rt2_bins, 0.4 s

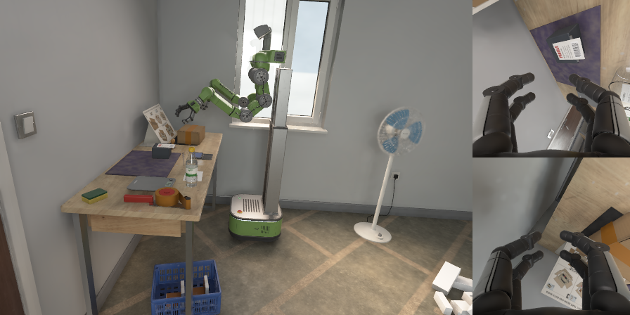R 547 -334 241, 48 -14 -87, -39 85 -35, 27, tips 18 -22 146, 18 21 147, -18 22 147, -18 -22 147. L 596 349 272, 68 31 -66, -73 40 -56, 53, tips 19 35 147, 18 -34 147, -18 -35 147, -18 35 147. Base. Camera 223 2213 657, -1 -95 -33, -100 -1 6

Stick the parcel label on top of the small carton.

0 128 129 128 128 128 128 199 128 128 128 128 128 128 128 128 128 128 128 128 126 156 75 49 113 156 209 128 117 126 128 142 125 128 143 125 128 114 125 128 128 128
